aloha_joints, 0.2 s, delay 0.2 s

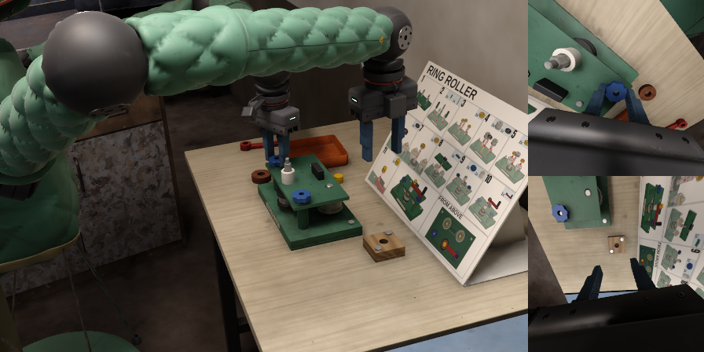R joints -28 126 28 101 120 -79 109, 724 -489 210, -1 1 -100, 99 12 -1, 50. L joints 101 9 -92 103 -79 87 -62, 611 -219 101, -1 0 -100, -40 92 0, 36. Torso joints 457. Camera 255 -1399 700, 23 86 -46, 95 -30 -8
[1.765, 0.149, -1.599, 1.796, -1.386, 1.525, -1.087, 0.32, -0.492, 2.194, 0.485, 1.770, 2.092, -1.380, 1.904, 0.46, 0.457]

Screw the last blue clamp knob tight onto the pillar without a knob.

[1.754, 0.150, -1.589, 1.797, -1.388, 1.529, -1.200, 0.00, -0.491, 2.194, 0.485, 1.771, 2.092, -1.380, 1.904, 0.46, 0.457]
